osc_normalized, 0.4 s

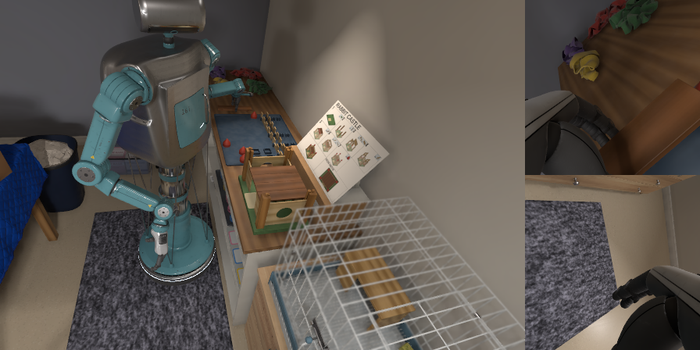R 156 -361 732, -53 -18 -83, 74 -57 -35, 96, tips 15 -12 123, 21 106 124, 4 106 125. L -3 681 895, 0 0 -100, 58 -82 -1, 46, tips 15 -16 124, 22 -77 125, 4 -78 125. Base. Camera 678 -838 1774, -20 73 -65, 91 38 15

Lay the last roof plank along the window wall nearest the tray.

[0.000, 0.000, 0.000, 0.000, 0.000, 0.000, -1.00, 0.000, 0.000, 0.000, 0.000, 0.000, 0.000, 0.000, 0.000, 0.000, 0.430, -0.220, 0.228, 0.038, 0.020, -0.530, 0.34, 0.000, 0.000, 0.000, 0.000, 0.000, 0.000, 0.000, 0.000, 0.000, 0.000, 0.000, 0.000]
